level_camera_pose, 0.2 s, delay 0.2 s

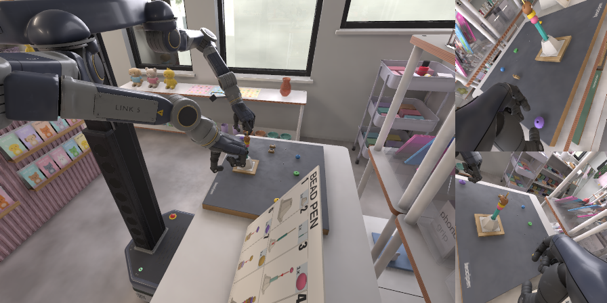R -11 410 499, 0 100 0, 90 0 44, 22, tips 17 22 109, 17 73 111, 6 43 77, -10 40 66, -21 39 60. L 45 526 879, 0 100 0, -62 0 78, 18, tips 17 -24 107, 17 -70 108, 6 -43 74, -10 -41 66, -22 -39 59. Base. Camera 577, -2 58 82, 100 4 0
R497602375500600500590500544022t500500500i500500500m500500500r500500500l500500500 L511632470500600500438500578018t500500500i500500500m500500500r500500500l500500500 B500500500

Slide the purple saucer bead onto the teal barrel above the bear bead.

R497602375500600500590500544096t499467515i506531514m500561549
